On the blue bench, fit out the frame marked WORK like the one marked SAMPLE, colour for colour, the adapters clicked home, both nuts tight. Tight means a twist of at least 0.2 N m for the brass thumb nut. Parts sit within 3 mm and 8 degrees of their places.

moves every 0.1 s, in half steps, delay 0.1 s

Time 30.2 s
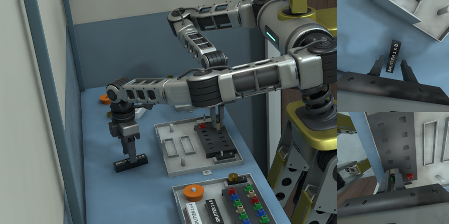C527 R519717638500600500401500484012e498651706 L451717601500600500539500408046e510648561

R500522500
R500522500
hold
hold
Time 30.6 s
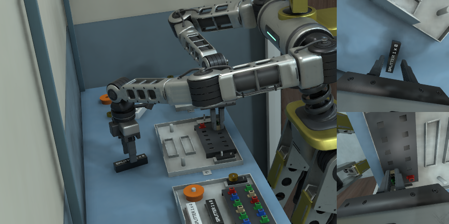C527 R519719638499600500401499484012e498653706 L452717601500600500539500408046e510648561

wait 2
R500506500
R500494500
R500492500
hold
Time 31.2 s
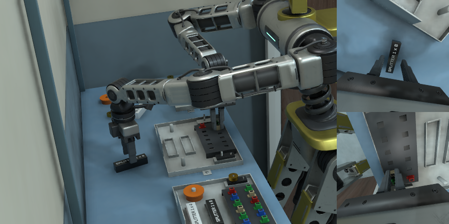C527 R519719638500600500401500484012e498653706 L451717601500600500539500408046e510648561

hold
hold
R500496500500500500510
R500498500500500500506
